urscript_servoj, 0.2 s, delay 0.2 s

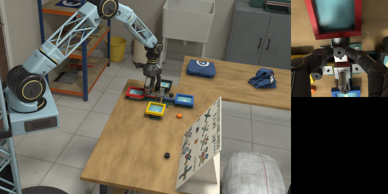R joints -16 48 2 86 -4 47 -26, 778 219 72, -3 -3 -100, 69 72 -4, 24, tips 0 -25 176, 30 95 176, 0 22 178, -30 94 176. Torso joints 544. Base. Camera -28 -1409 1117, 37 77 -52, 92 -39 7
servoj([-0.2833, 0.8457, 0.0312, 1.5053, -0.0614, 0.8259, -0.4602])
rq_move(215)
set_thumb([0.000, -0.025, 0.176])
set_index([0.030, 0.095, 0.176])
set_middle([0.000, 0.022, 0.178])
set_ring([-0.030, 0.094, 0.176])
set_torso([0.544])
set_base([0.000, 0.000, 0.0000])

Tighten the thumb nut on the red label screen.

servoj([-0.2298, 0.8387, 0.1187, 1.5185, -0.1665, 0.8184, -0.7631])
rq_move(202)
set_thumb([0.000, -0.030, 0.176])
set_index([0.030, 0.094, 0.176])
set_middle([0.000, 0.026, 0.178])
set_ring([-0.030, 0.094, 0.177])
set_base([0.000, 0.000, -0.0001])
